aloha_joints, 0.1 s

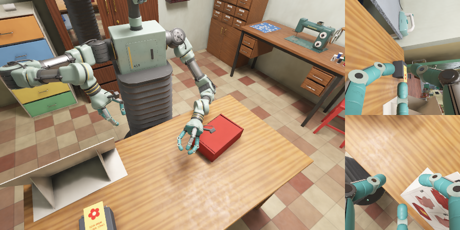R joints 103 68 -90 134 -109 85 -70, 400 -232 278, 25 33 -91, 41 -89 -21, 59, tips 0 -38 147, 32 19 147, -32 19 146. L joints 32 25 -38 103 -148 38 6, 618 19 190, 71 -68 -20, 34 7 94, 30, tips 0 23 147, 20 -11 147, -20 -12 147. Torso joints 384. Base. Camera 1020 -221 876, -65 27 -71, 39 92 1
[0.566, 0.438, -0.661, 1.804, -2.586, 0.672, 0.111, 0.21, 0.000, 0.023, 0.147, 0.020, -0.011, 0.147, -0.020, -0.012, 0.147, 1.800, 1.183, -1.574, 2.336, -1.903, 1.489, -1.218, 0.41, 0.000, -0.038, 0.147, 0.032, 0.019, 0.147, -0.032, 0.019, 0.146, 0.384, 0.000, 0.000, 0.000]

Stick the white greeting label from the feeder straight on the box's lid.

[0.566, 0.446, -0.661, 1.800, -2.568, 0.661, 0.107, 0.21, 0.000, 0.022, 0.147, 0.020, -0.012, 0.147, -0.020, -0.012, 0.147, 1.802, 1.168, -1.575, 2.336, -1.909, 1.494, -1.206, 0.42, 0.000, -0.038, 0.147, 0.032, 0.019, 0.146, -0.033, 0.019, 0.146, 0.384, -0.001, -0.008, -0.011]
